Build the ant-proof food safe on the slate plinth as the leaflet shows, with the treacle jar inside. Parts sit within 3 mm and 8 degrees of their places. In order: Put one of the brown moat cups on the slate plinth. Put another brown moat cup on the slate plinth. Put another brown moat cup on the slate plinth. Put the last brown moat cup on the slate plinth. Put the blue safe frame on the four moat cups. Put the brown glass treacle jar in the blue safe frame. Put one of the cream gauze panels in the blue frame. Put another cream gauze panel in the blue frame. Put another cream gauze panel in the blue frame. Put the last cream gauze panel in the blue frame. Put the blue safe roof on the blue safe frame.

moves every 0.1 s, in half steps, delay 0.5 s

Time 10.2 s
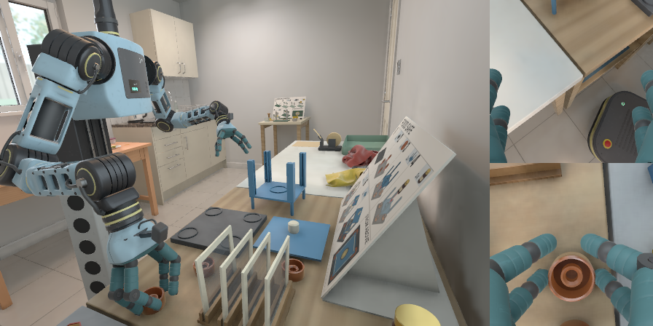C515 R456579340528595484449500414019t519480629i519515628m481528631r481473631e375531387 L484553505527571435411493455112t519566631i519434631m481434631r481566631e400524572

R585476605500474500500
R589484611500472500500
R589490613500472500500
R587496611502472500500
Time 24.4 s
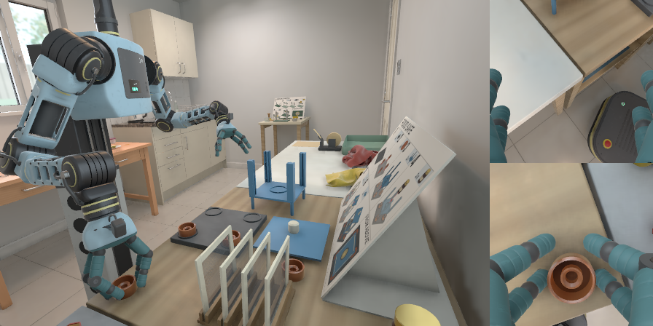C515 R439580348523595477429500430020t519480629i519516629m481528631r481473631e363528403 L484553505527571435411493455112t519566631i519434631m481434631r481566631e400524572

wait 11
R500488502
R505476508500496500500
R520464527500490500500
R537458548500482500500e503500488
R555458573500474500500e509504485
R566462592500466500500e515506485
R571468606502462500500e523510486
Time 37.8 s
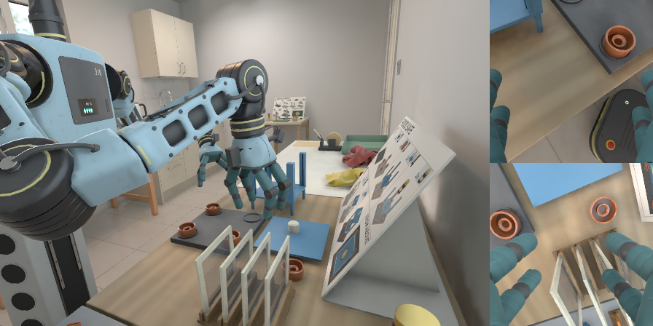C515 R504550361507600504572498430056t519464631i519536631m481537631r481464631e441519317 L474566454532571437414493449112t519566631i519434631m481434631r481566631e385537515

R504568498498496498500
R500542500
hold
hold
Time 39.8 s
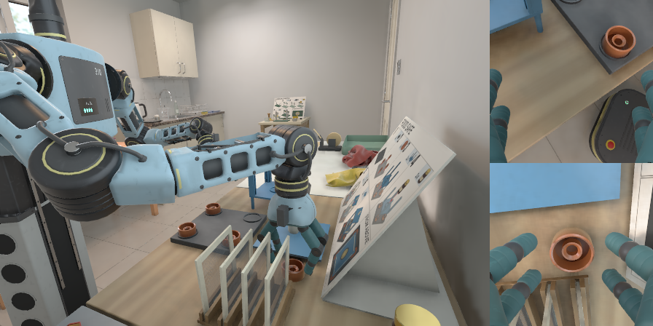C515 R517576357500600500586500449055t519465631i519536631m481536631r481464631e447520326 L474566454531571437414493449112t519566631i519434631m481434631r481566631e385537515

Rt500504499i500495499m500496499r500505499
Rt500506499i500491498m500492498r500508498
Rt500508498i500488497m500488497r500512497
hold
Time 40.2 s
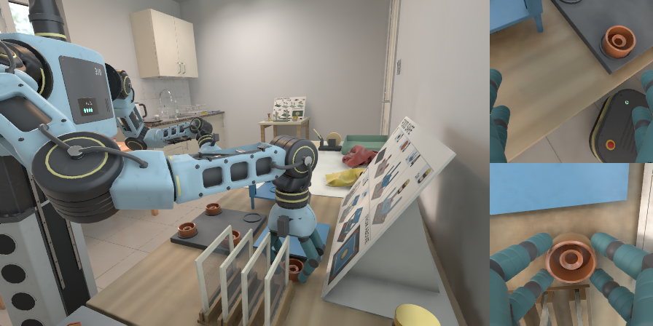C515 R517581356500600500586500449032t519476631i519524631m481525631r481476631e446521327 L474566454531571437414493449112t519566631i519434631m481434631r481566631e385537515

R498492500r500510497
R496482502
R493468516500506500500
R486460535500512500500
R476458564500522500500
R468462590500532500500
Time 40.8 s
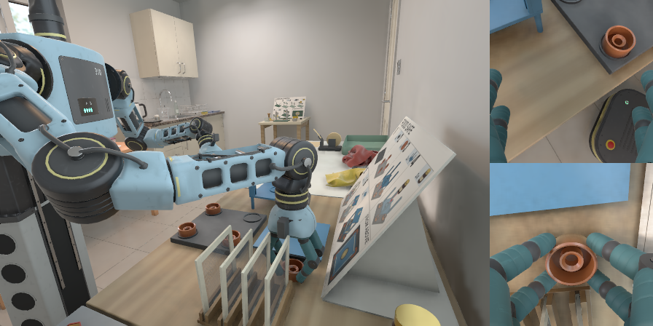C515 R517581356500600500586500449024t519480630i519520630m481521630r481480630e446521327 L474566454531571437414493449112t519566631i519434631m481434631r481566631e385537515

R461468609500540500500e508512538
R458476619500544500500
R456484623500544502500
R454490627502546502500
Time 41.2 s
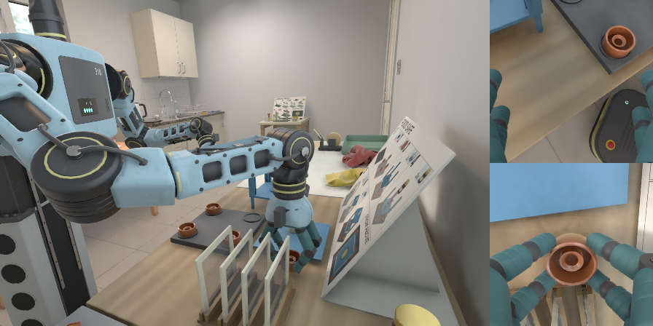C515 R516576359500600500584500446024t519480630i519520630m481521630r481480630e446521327 L474566454531571437414493449112t519566631i519434631m481434631r481566631e385537515

R456494627502546500500
R456500625502546500500
R459504617502542500500
R462510601500536500500
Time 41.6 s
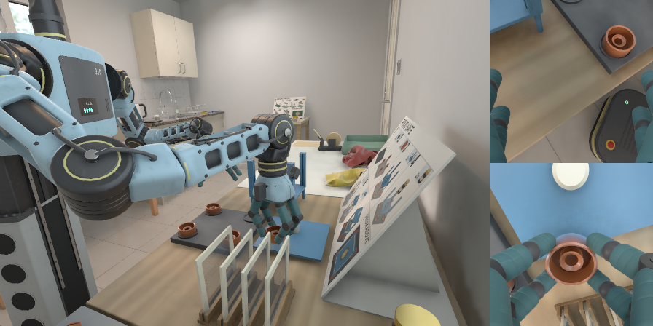C515 R510572377500600500570499429024t519480630i519520630m481521630r481480630e447523332 L474566454531571437414493449112t519566631i519434631m481434631r481566631e385537515

R471512578500528500500
R481516549500518500500
R488514525502510500500
R493510508
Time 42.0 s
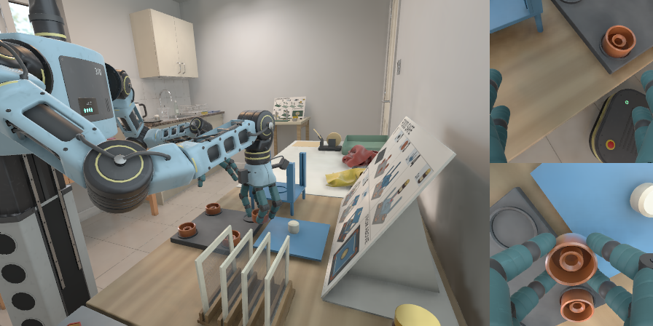C515 R503571398500600500550500413024t519480630i519520630m481521630r481480630e448526344 L474566454531571437414493449112t519566631i519434631m481434631r481566631e385537515

hold
hold
hold
hold
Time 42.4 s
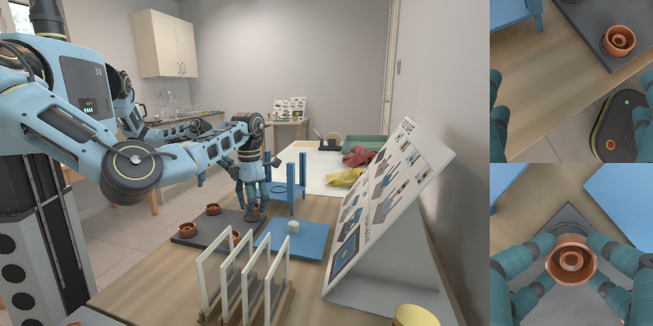C515 R499573410500600500536500407024t519480630i519520630m481521630r481480630e447528354 L473566455532571437414493449112t519566631i519434631m481434631r481566631e385537515

hold
R500498498
hold
R500498498
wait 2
R500506496
R500514494
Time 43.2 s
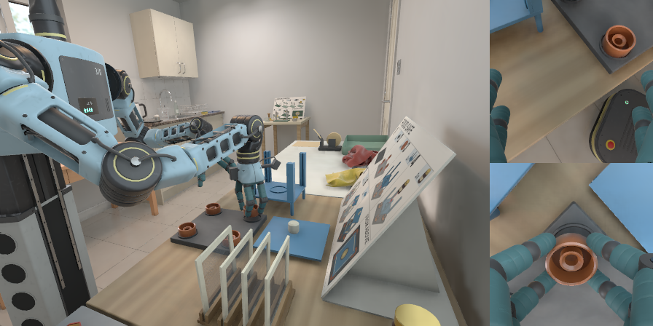C515 R499574411500600500535500406024t519480630i519520630m481521630r481480630e447529355 L474566455531571437414493449112t519566631i519434631m481434631r481566631e385537515

R500520494e502500496
R498518496
R498512498
hold
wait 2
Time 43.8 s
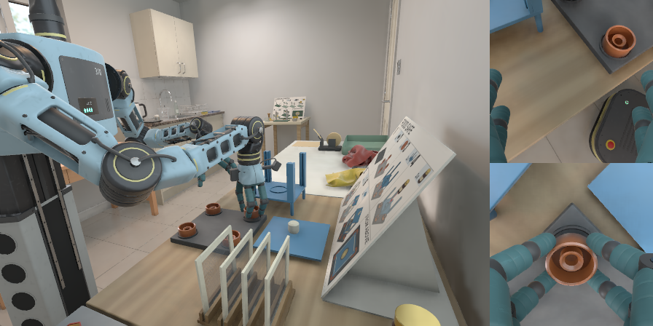C515 R499576410500600500535500406024t519480630i519520630m481521630r481480630e447529355 L473566455531571437414493449112t519566631i519434631m481434631r481566631e385537515

Rt500503499i500495499m500495499r500505499 L500492500t500488500i500512500m500512500r500488500
R498498498t500500501i500501500m500501500r500499500 L500486500
Rt500498500i500502500m500502500r500498500 L504474500502498500500t500489500i500511500m500511500r500489500
R498496498t500496500i500504500m500504500r500496500 L510464499502496502500t500489499i500511499m500511499r500489499
R500486498t500489500i500511500m500510500r500490500 L520454499504492504500t500489500i500511500m500511500r500489500
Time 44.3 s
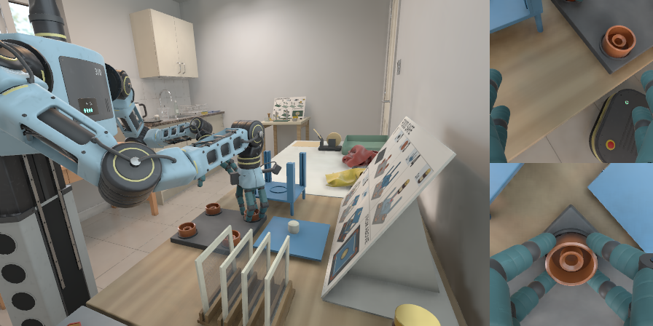C515 R499578410500600500535500406024t519480630i519520630m481521630r481480630e447529354 L473565454532571437414493449112t519566631i519434631m481434631r481566631e385537515

R500468498t500484500i500515500m500515500r500485500 L532448500506488506500t500489500i500511500m500511500r500489500
R500440498t500489500i500512500m500511500r500488500 L544444499510484507500t500488500i500512500m500512500r500488500
R500414498 L554444501512480507500t500488500i500511500m500511500r500489500e579500489
R506392502502494498500 L560446500515478509500t500488500i500511500m500511500r500489500e587498482
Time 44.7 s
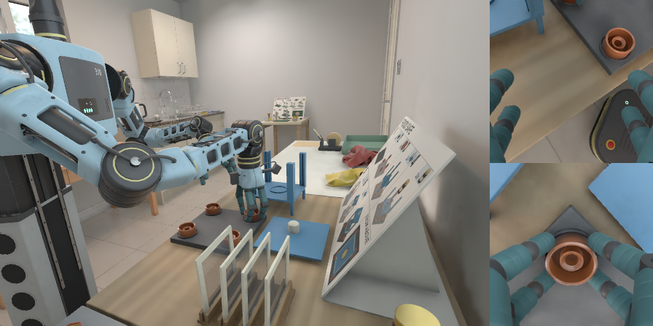C515 R499578410500600500535500406027t519478631i519522631m481523631r481478631e447529354 L474564455532571437414493449093t519554631i519445631m481445631r481555631e385536516

R514382505504488496500e536452498 L564450502515476509500t500493500i500512500m500512500r500488500e591496478
R527388508507478492500e542442493 L566454502515476509500t500495500i500506500m500506500r500494500
R539404512509470487500e538442494 L566458502515476509500t500496500i500505500m500505500r500495500
R549422515513464485500 L566462502515476509500t500497499i500504499m500504499r500496499
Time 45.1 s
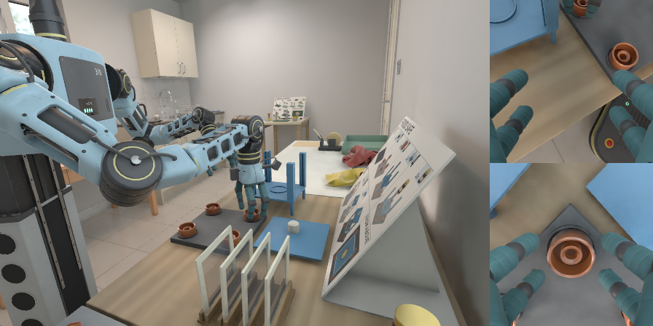C515 R499573410500600501535501406054t519464631i519534631m481535631r481466631e448528354 L479556455533574441418492444066t519540631i519458631m481458631r481542631e392536516

R553436517515462483500 L566466502515476509500t500492498i500513497m500513497r500487497
R555448519515460483500 L566468502515476509500t500497499i500504499m500504499r500496499
R557456518517460481500 L564470502515476509500t500501501i500499501m500499501r500501501
R557464518517460481500 L564472502515476509500i500496501m500496501r500504501
